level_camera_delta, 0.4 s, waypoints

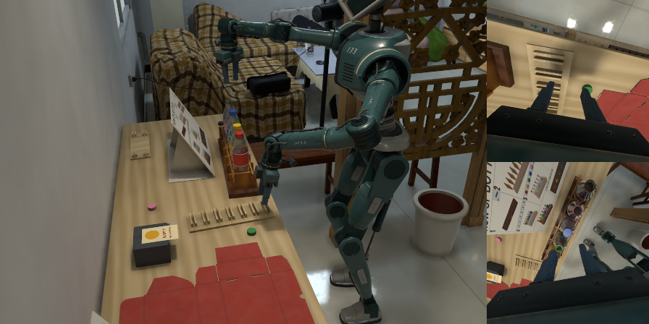R -74 590 1772, 0 100 0, 68 0 73, 42. L 32 872 1336, -21 98 -3, 17 1 -99, 51. Base. Camera 971, -2 48 88, 100 4 0

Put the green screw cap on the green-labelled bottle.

R500500500500500500500 L455531430503499476500 B500500500
